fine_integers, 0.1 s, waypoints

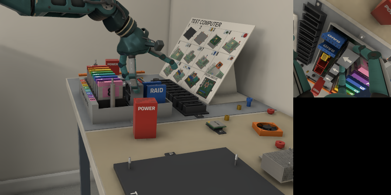R 601 183 103, 20 11 -97, -98 -6 -20, 116, tips 0 -116 131, 36 21 155, -35 20 155. Base. Camera 385 -624 331, 27 91 -32, 96 -27 3
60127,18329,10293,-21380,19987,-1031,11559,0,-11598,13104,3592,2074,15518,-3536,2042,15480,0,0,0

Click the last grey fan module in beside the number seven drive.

60090,18277,9531,-21535,19940,-963,10063,0,-11634,13166,1778,966,15061,-1646,1047,14979,10,0,-2
